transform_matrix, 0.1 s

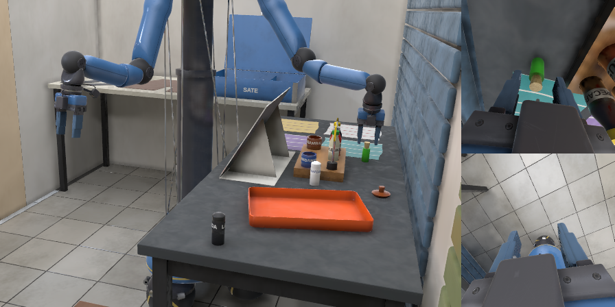R 356 -619 154, 10 -14 -99, -82 -57 0, 60. L 547 448 89, -12 10 -99, -60 -80 0, 51. Base. Camera 1957 -800 568, -86 41 -29, 42 91 4
right matrix: 0.558 -0.824 0.099 0.356 -0.812 -0.567 -0.140 -0.619 0.171 -0.002 -0.985 0.154; gripper: 0.060
left matrix: 0.789 -0.603 -0.121 0.547 -0.595 -0.798 0.096 0.448 -0.155 -0.003 -0.988 0.089; gripper: 0.051
base: 0.000 0.000 0.000

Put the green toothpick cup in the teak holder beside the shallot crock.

right matrix: 0.558 -0.824 0.099 0.356 -0.812 -0.567 -0.139 -0.618 0.171 -0.002 -0.985 0.154
left matrix: 0.789 -0.603 -0.123 0.542 -0.595 -0.798 0.095 0.452 -0.155 -0.002 -0.988 0.079; gripper: 0.047
